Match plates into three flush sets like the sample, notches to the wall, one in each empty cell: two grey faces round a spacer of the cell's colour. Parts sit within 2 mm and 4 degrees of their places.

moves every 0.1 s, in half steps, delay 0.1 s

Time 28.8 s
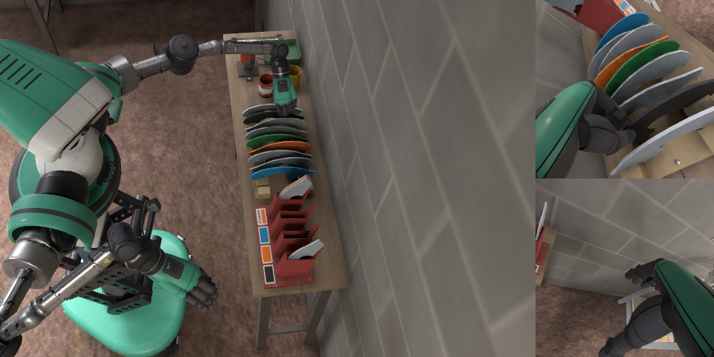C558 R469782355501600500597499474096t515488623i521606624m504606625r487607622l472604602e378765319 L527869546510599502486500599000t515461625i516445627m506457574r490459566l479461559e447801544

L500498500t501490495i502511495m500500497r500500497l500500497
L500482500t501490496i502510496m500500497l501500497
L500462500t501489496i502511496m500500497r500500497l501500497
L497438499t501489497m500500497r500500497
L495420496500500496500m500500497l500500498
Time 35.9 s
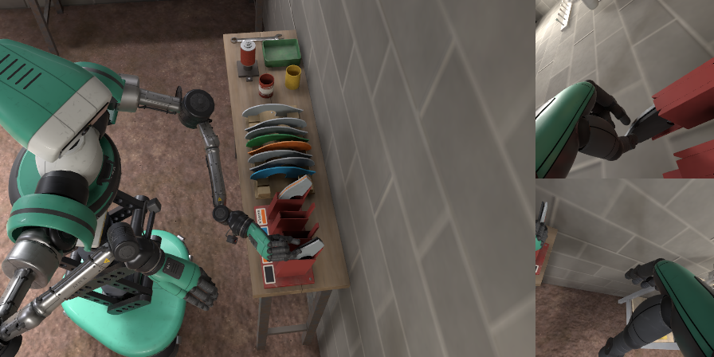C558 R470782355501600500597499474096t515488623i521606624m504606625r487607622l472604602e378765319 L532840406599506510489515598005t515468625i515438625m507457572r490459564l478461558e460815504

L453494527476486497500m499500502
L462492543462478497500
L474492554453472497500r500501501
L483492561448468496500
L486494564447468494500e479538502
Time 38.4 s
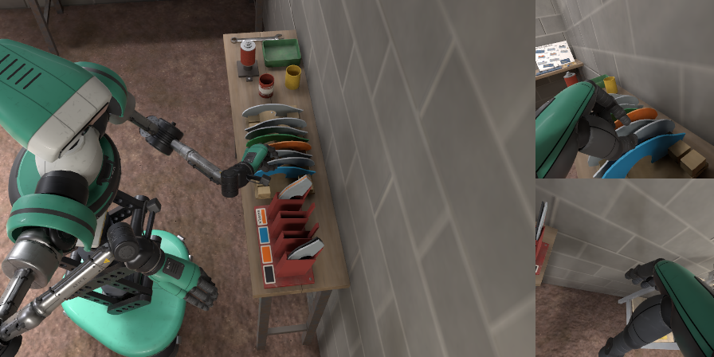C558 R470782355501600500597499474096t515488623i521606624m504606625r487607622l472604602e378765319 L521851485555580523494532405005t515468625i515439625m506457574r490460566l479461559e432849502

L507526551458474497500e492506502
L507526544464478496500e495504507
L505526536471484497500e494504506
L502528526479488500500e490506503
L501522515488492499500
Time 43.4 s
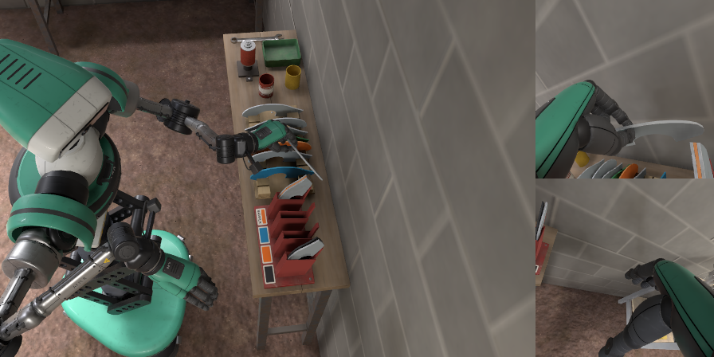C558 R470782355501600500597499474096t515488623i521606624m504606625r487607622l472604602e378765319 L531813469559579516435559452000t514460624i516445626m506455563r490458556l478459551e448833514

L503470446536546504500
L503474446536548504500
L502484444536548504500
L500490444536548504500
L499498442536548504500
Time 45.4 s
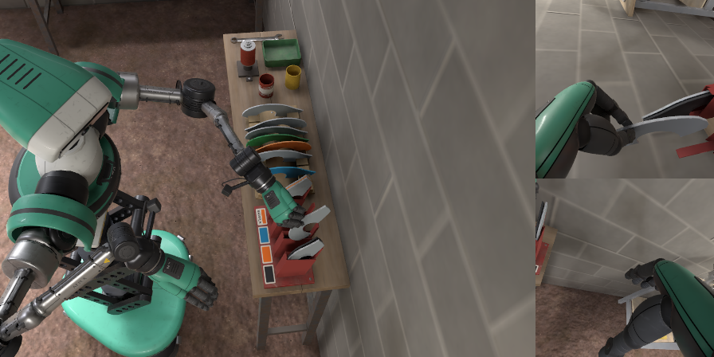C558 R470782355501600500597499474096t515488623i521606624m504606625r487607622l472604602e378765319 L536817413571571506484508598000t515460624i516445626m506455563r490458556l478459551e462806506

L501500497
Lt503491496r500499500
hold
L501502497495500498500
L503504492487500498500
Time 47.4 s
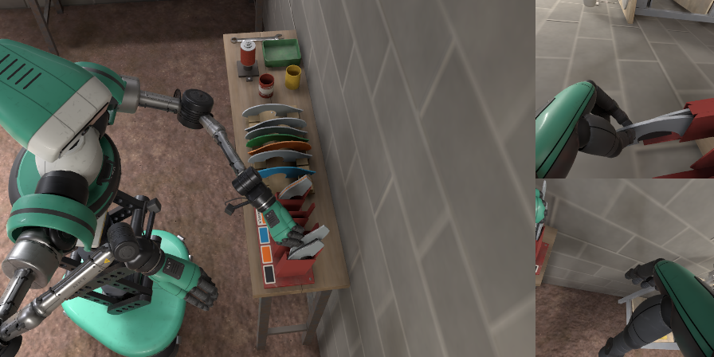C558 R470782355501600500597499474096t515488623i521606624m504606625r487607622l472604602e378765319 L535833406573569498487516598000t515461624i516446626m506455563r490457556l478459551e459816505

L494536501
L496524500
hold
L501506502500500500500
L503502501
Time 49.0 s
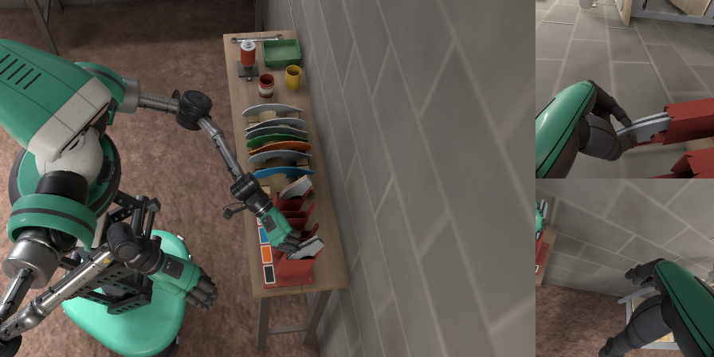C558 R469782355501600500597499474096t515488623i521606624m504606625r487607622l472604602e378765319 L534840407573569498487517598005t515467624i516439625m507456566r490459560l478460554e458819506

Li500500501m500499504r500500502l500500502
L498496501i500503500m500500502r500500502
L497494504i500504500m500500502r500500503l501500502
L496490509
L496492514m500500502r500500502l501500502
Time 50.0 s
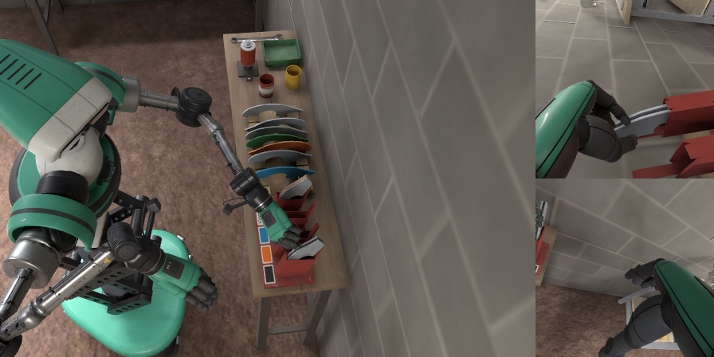C558 R469782355501600500597499474096t515488623i521606624m504606625r487607622l472604602e378765319 L534839410573569498487517598005t515468624i515439625m507457574r490460566l479460559e458819509

L498500505
L484486508501500502500i500499501
L470474525501500506500
L459468551501500511500
L457474581500500518500
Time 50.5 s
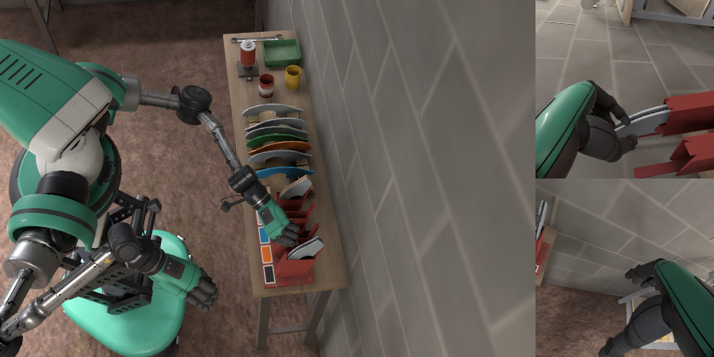C558 R470782355501600500597500474096t515488623i521606624m504606625r487607622l472604602e378765319 L530836413571570498487516598005t515468624i516438626m507457574r490460566l479460559e457818515

L463484610502502526500
L472498628502502530500
L481504635503502532500
L486512636502502533500
L494518634502502533500
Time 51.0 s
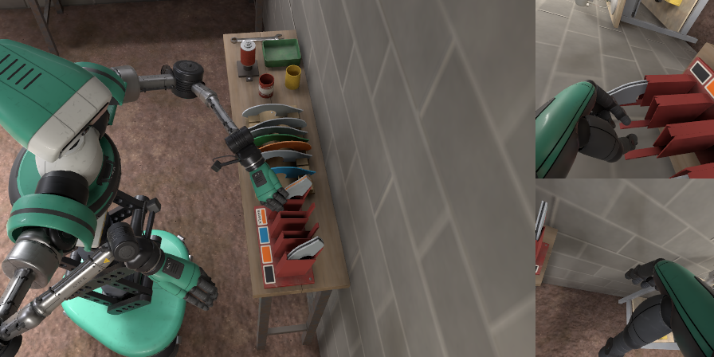C558 R470782355501600500597499474096t515488623i521606624m504606625r487607622l472604602e378765319 L522835443553585498486511598005t515468624i516438626m507457574r490460566l479460559e448812539

L505528633503502535500
L516536632504502534500
L526542631504502534500
L535548626503502532500e497492506
L538548618502502530500e511492492
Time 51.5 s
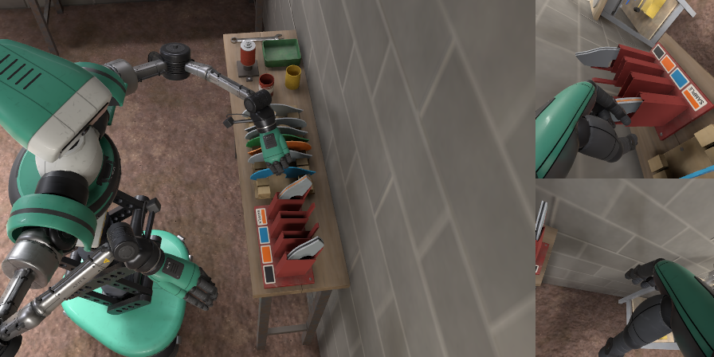C558 R469782355501600500597499474096t515488623i521606624m504606625r487607622l472604602e378765319 L523844477527596499485505599005t515468624i516438626m507457574r490460566l479460559e441810547

L539546608503502528500
L535542592501502524500
L532540578502502521500
L524538558504500516500
L515536537503500510500
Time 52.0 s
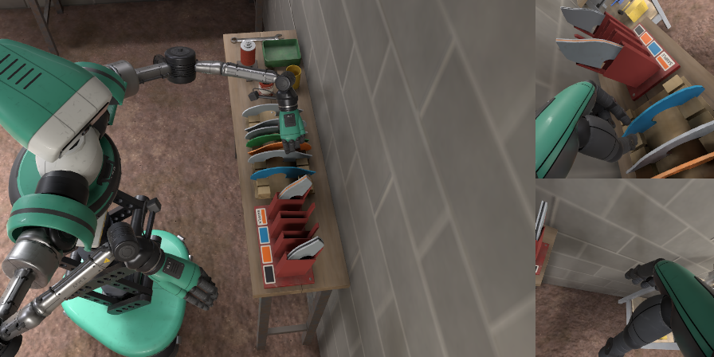C558 R470782355501600500597499474096t515488623i521606624m504606625r487607622l472604602e378765319 L531854500506600499487502599005t515468624i516438626m507457574r490460566l479460559e447810541

L507526521
L503512510
hold
hold
hold
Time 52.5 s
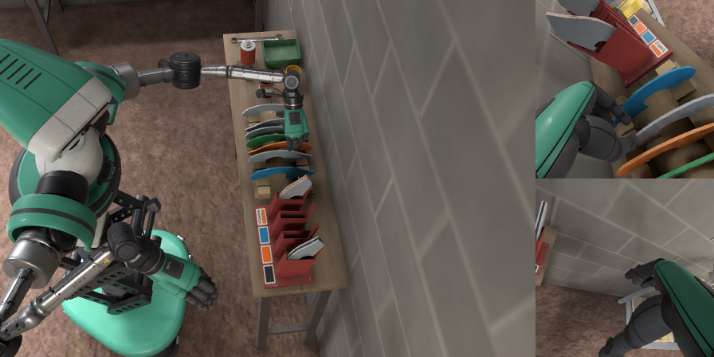C558 R469782355501600500597499474096t515488623i521606624m504606625r487607622l472604602e378765319 L533860505502600500487500599005t515468624i516438626m507457574r490460566l479460559e450810537

L497518499501500502500
L495536498
L496542500
L498536501
L500524500
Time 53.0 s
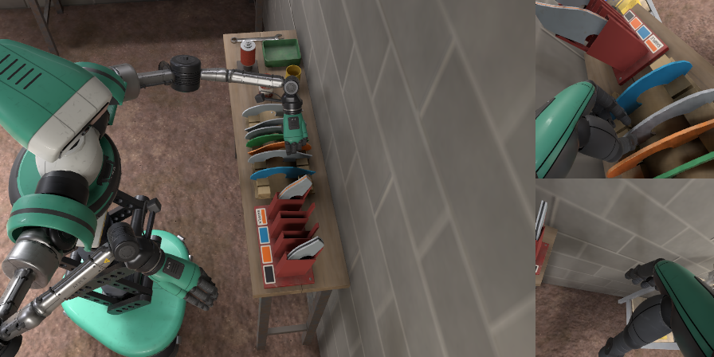C558 R470782355501600500597499474096t515488623i521606624m504606625r487607622l472604602e378765319 L532867505501600500487500599005t515468624i516438626m507457574r490460566l479460559e450812536

L500516500
hold
L500502500502500499500
hold
hold
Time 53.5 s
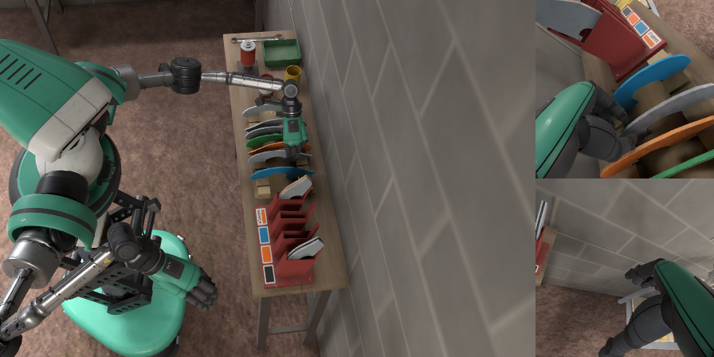C558 R470782355501600500597499474096t515488623i521606624m504606625r487607622l472604602e378765319 L533869505502600501487499599005t515468624i516438626m507457574r490460566l479460559e450813535

Lt500497500i500505499
Lt500495500i501507499
Li501506500
Lt500496500i500504500
Lt500496500i500504500
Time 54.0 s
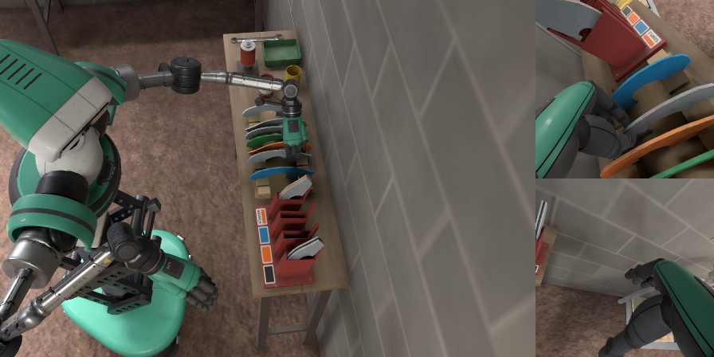C558 R470782355501600500597499474096t515488623i521606624m504606625r487607622l472604602e378765319 L532869505502600501487499599000t515463624i516445626m507457574r490460566l479460559e450813535

Lt500496500i500505500
Lt500498499
Lt501494498i502508497m500500498r500500498l500500499
L500498500t501490496i502510496m500500497r500500497l500500497
L500482500t501488496i501507497m500500497
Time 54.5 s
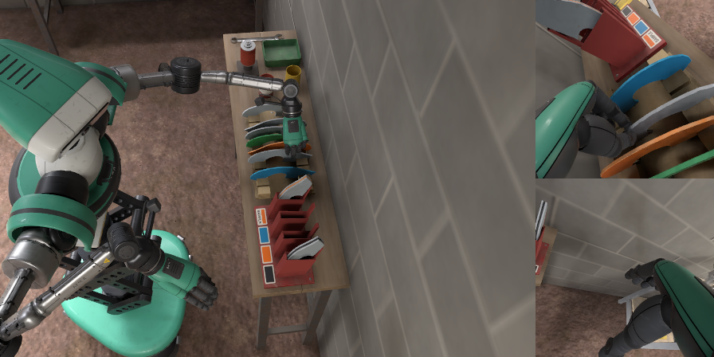C558 R470782355501600500597499474096t515488623i521606624m504606625r487607622l472604602e378765319 L533869505502600501487499599000t515464625i517449625m507457572r490460564l479460558e450813535

L497462499i501506497m500500497r500500497
L495438496499500498500t501489496i501505497m500500497r500500497l501499498
L493424486501500493500i501505497m500500497l501499498e487474532
L483412464501498481500i501505497m500500497r500500497l501499498
L471408441503498471500i501505497m500500497l500500498
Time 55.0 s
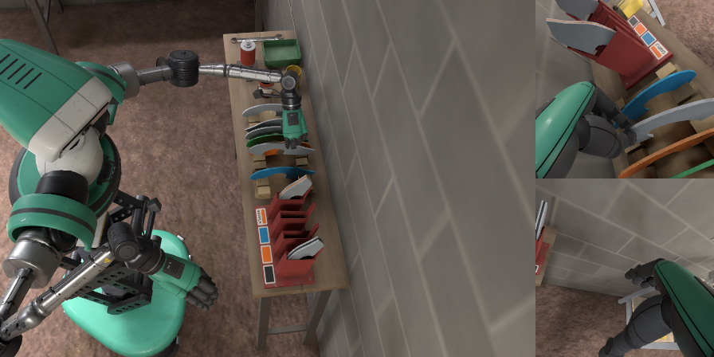C558 R470782355501600500597499474096t515488623i521606624m504606625r487607622l472604602e378764319 L531854501508600502486499599000t514464624i517449625m507457568r490460560l479459554e446809542

L462410420503498462500i501505497m500500497r500499497l500500498
L460414408502498456500
L457420401502498452500t502489497i500505497m500499498r500499498l500499498
L457424398502500449500
L462430394504500448500
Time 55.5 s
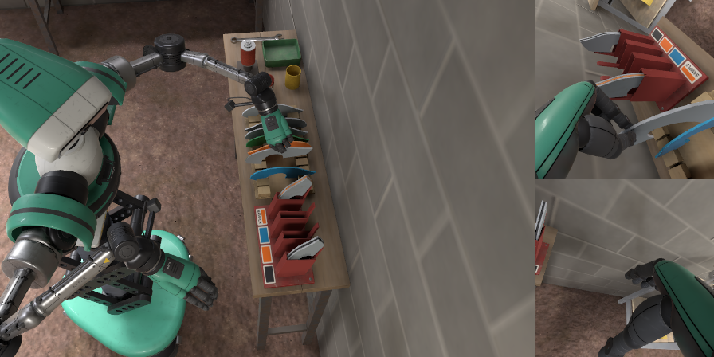C558 R470782355501600500597499474096t515488623i521606624m504606625r487607622l472604602e378765319 L523832479546589506484502599000t514464624i517449625m507456564r490459557l478459552e437806553

L471436389503498446500i501505497m500499499r500499499e513498491
L484444384502498444500
L499448383504498444500
L514452382503498446500t503489496i501505497m500500499r499498499
L525460385504498448500
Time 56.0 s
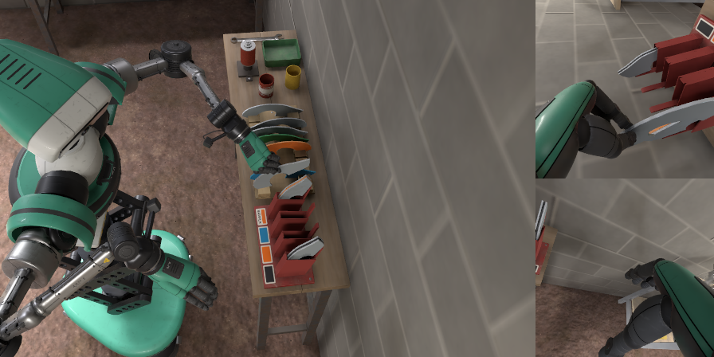C558 R469782355501600500597499474096t515488623i521606624m504606625r487607622l472604602e378765319 L521816449581557510484506598000t515464624i517449625m507455563r490458556l478458551e446810543

L533482395503498451500
L534504405505498454500
L531522422504498461500
L532530440502498470500
L532528463503498480500
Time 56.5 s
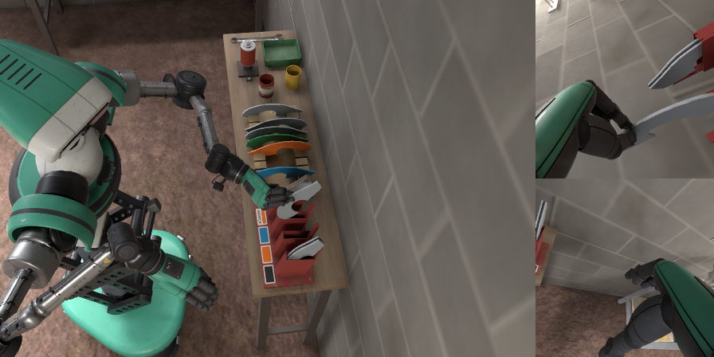C558 R470782355501600500597499474096t515488623i521606624m504606625r487607622l472604602e378765319 L530815427596525513484509598000t515464624i517449625m507455562r490457556l478458551e453821522

L529520478503500489500
L519510492502500495500
hold
L501502502
hold
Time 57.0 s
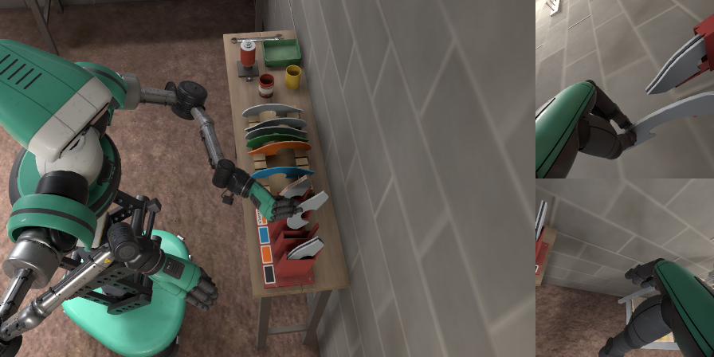C558 R470782355501600500597499474096t515488623i521606624m504606625r487607622l472604602e378765319 L534818424597519513485509598000t515464624i517449625m507455562r490457556l478458551e453823519

hold
hold
hold
L501500502
hold
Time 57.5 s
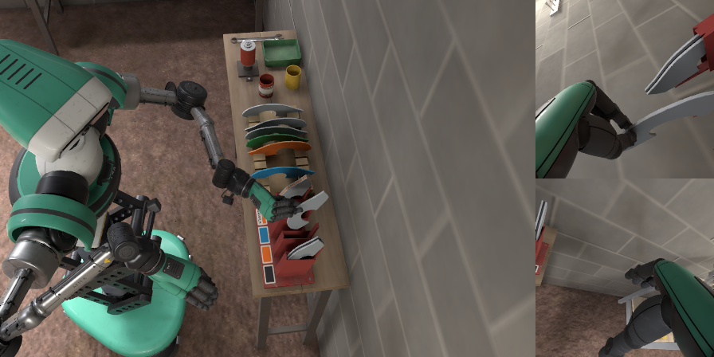C558 R470782355501600500597499474096t515488623i521606624m504606625r487607622l472604602e378765319 L534818424597519513485509598000t515464624i517449625m507455562r490457556l478458551e453823519

hold
hold
L504504498493504495500
L505510497488508490500
L504518498491508491500
L498522501
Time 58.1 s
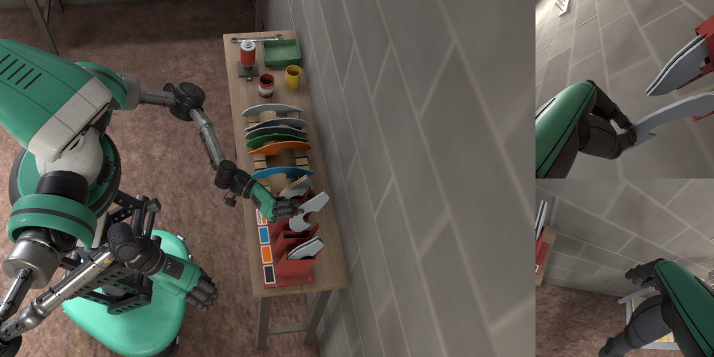C558 R470782355501600500597499474096t515488623i521606624m504606625r487607622l472604602e378765319 L535820423598516509489515598000t515464624i517449625m507455562r490457556l478458551e451826519

L496524500e492508502
L495524498i501504498
L495524496502500499500
L496528493503500501500
L498528492
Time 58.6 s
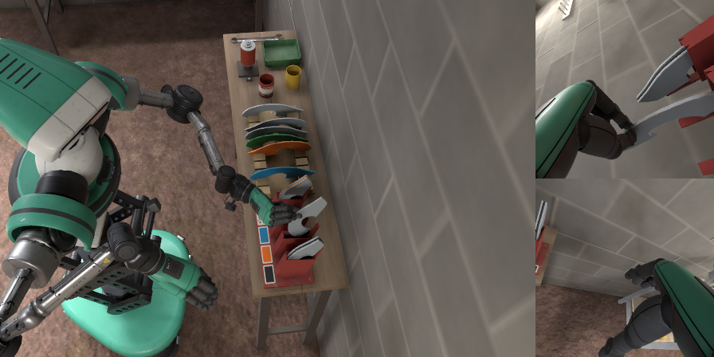C558 R470782355501600500597499474096t515488623i521606624m504606625r487607622l472604602e378765319 L534826423599515508490515598000t515464624i517449625m507455562r490457556l478458551e449828519

L497528490
L495530491
L494534494
L494538497497500499500
L494538497
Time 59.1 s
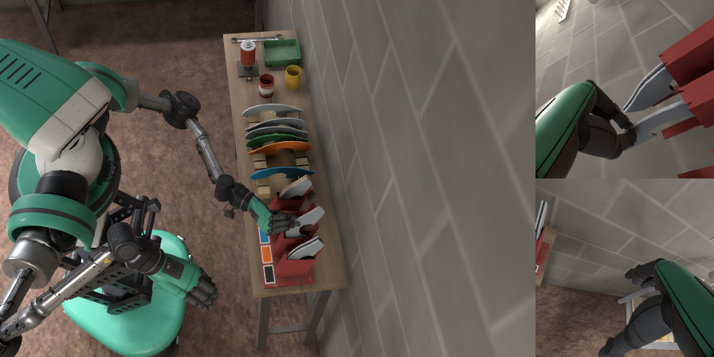C558 R470782355501600500597499474096t515488623i521606624m504606625r487607622l472604602e378765319 L533835420599515508489515598000t515464624i517449625m507455562r490457556l478458551e446834516

L494540497
L493542495
L492544497
L492540497498500501500
L495524498
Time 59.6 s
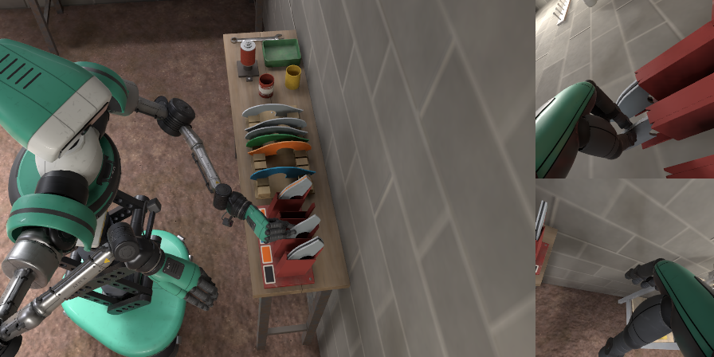C558 R470782355501600500597499474096t515488623i521606624m504606625r487607622l472604602e378765319 L532846420598515508489516598000t515464624i517449625m507455562r490457556l478458551e441840514

L497510499
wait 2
Lt502491498i500503499
Lt501497499i500501500
Lt500501500i500499500
Lt500501500
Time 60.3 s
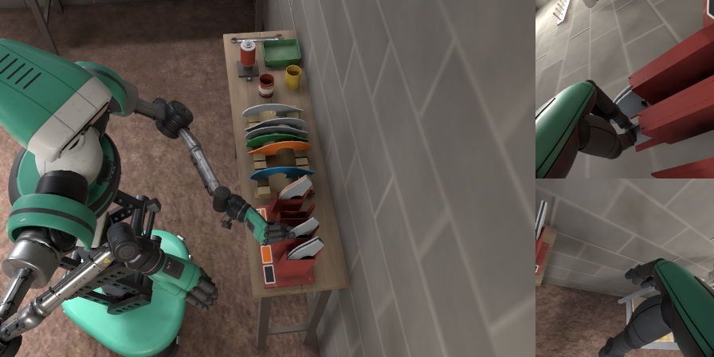C558 R470782355501600500597499474096t515488623i521606624m504606625r487607622l472604602e378765319 L531847419598516508489516598000t515464624i517449626m507455562r490457556l478458551e440841514

Lt500502500i500498501
Lt500502499i499496501
Lt501505499i499491501m500501502r500501501l500501501
Lt500507500i498486500m500501506r500501502l500501504
Lt500504500i498489500r500502506l500501503
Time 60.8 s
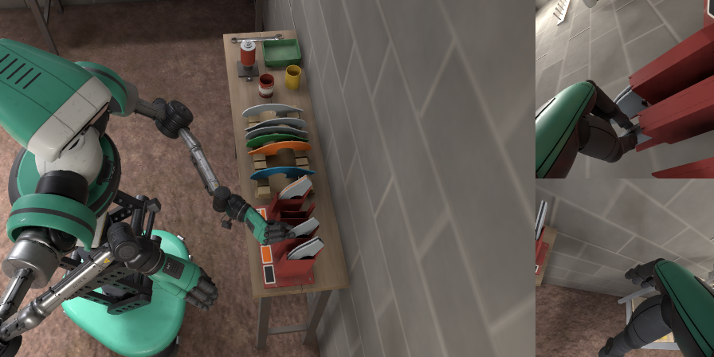C558 R470782355501600500597499474096t515488623i521606624m504606625r487607622l472604602e378765319 L531847419598515508489516598003t515469624i517446626m507456563r490457556l478459552e440841514

Lt500500501i499494499m500500506r500501504l501501505
Lt500497500i500499499r500501507l501501504
Lt500496500m499499503r500501505l500500503
L497498499m499500502l500500502e504498503
L481496499497498499500t500498500m500500502r500500502e496504505
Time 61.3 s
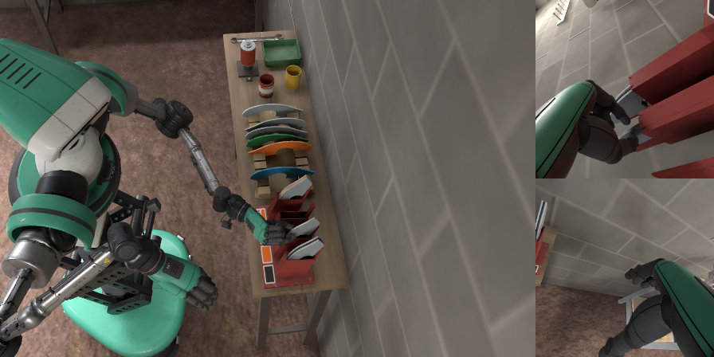C558 R470782355501600500597499474096t515488623i521606624m504606625r487607622l472604602e378765319 L531847419598516508489516598008t515470624i516438625m507456571r490459564l478460558e440841514

L464492496493494499500m500500502e485516501
L459488495481488499500m500500502l501500501e467532486
L464484496470480498500e456542469
L478484505460472496500m500501501e451544458
L489486517452468496500l500501500e454540456
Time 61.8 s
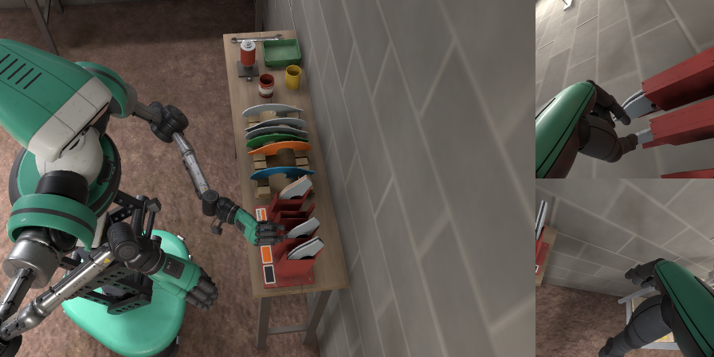C558 R469782355501600500597499474096t515488623i521606624m504606625r487607622l472604602e378765319 L523844419597517516479532593006t515468624i516438625m506456574r490459566l479460559e432849509

L493490538450466495500e455532467
L492492558448466496500e458526481
L492490574448466496500e462520493
L490492584448464496500e465518498
L491492586448464496500
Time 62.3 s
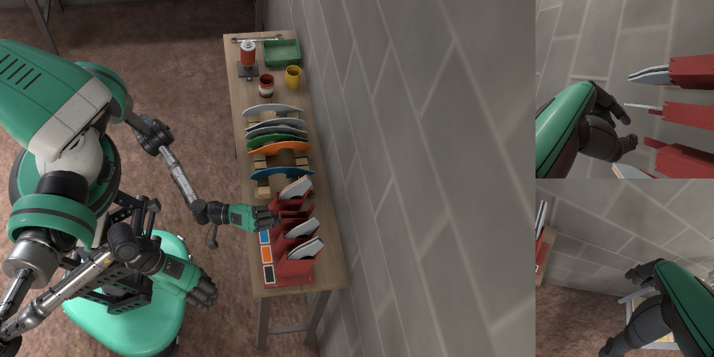C558 R470782355501600500597499474096t515488623i521606624m504606625r487607622l472604602e378765319 L521842433590525535458569559006t515468624i516438625m506457574r490459566l478461559e422855505

L493494585448464496500
L497494581448466496500
L500494577449466498500e493504490
L501496574449464498500e510496497
L503498573449464498500e522490502
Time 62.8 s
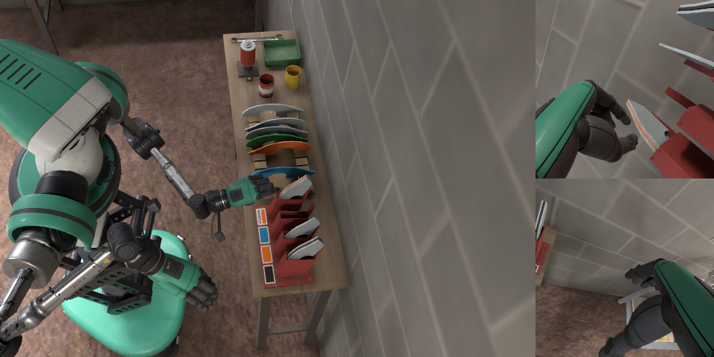C558 R469782355501600500597499474096t515488623i521606624m504606625r487607622l472604602e378765319 L519842455579542545450586508006t515468624i516438625m506457574r490459566l478461559e418857504

L503502573449464498500e526488507
L503506575449464498500e521492505
L503510575449464498500e506498494
L503512575447466499500e495504487
L503516573447466499500e491504482
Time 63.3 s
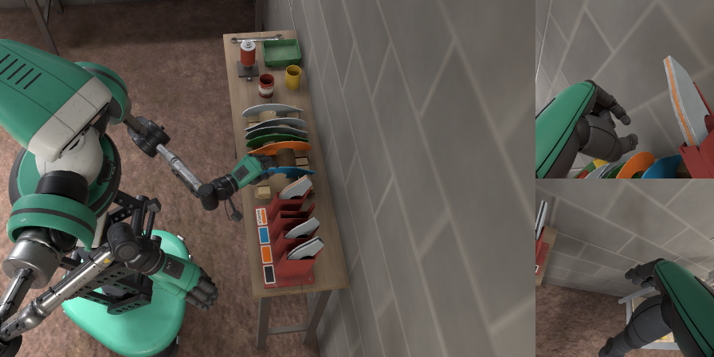C558 R470782355501600500597499474096t515488623i521606624m504606625r487607622l472604602e378765319 L519844472567559545457580458006t515468624i516438625m506457574r490459566l478461559e421856504

L503518573449466498500e492504481
L503518573449464498500e494502480
L503522573449464498500
L503522573449466498500
L504522572451466497500
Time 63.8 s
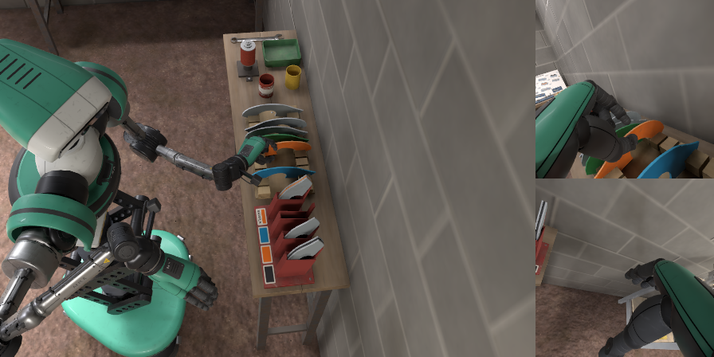C558 R470782355501600500597499474096t515488623i521606624m504606625r487607622l472604602e378765319 L519850493557577530482547414006t515468624i516438625m506457574r490459566l478461559e419857499

L504520568452468496500
L503520562456470498500
L503520553462476497500
L502522546470480498500
L502524533477484499500e505500502
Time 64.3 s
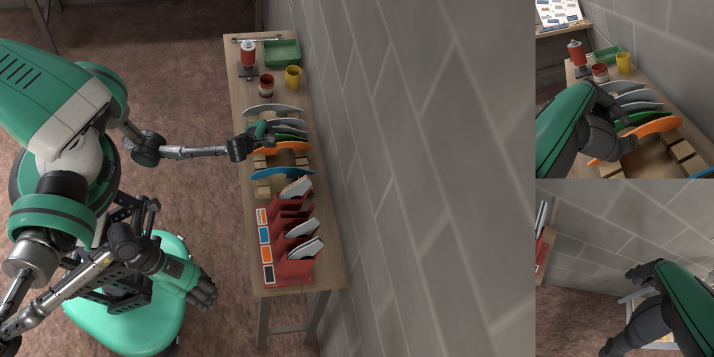C558 R470782355501600500597499474096t515488623i521606624m504606625r487607622l472604602e378765319 L520856508554583512507510401006t515468624i516438625m506457574r490459566l478461559e420856494

L501524522486488499500e505500513
L500516513493494499500e503500514
hold
hold
hold
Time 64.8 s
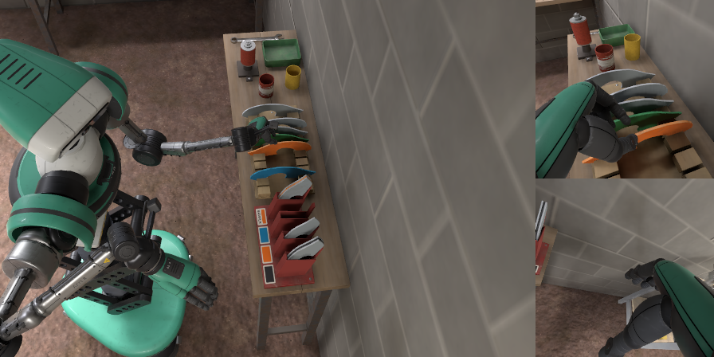C558 R470782355501600500597499474096t515488623i521606624m504606625r487607622l472604602e378765319 L520860512554584507514500401006t515468624i516438625m506457574r490459566l478461559e421856497

hold
L500518500e497502515
L500536500e493504529
L498542501e492502536
L500534500e495500534
L500524500e499498528
